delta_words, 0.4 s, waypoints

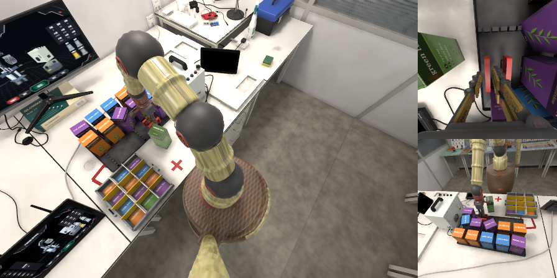R -341 880 559, 0 100 0, -79 0 61, 26. Base. Camera 955, 0 89 45, 100 0 0

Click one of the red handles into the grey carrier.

R up 1 tipaway 0 close 26 B500500500
